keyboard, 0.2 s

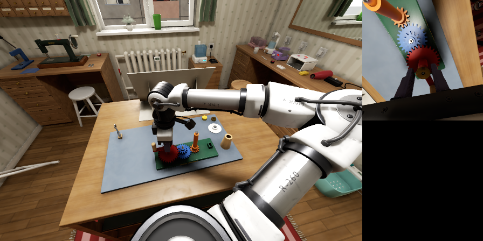R -52 438 317, 0 100 0, 2 0 -100, 35. Base. Head 0 44. Camera 542, 0 70 72, 100 0 0

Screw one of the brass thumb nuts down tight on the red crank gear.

> s1 q7 z5
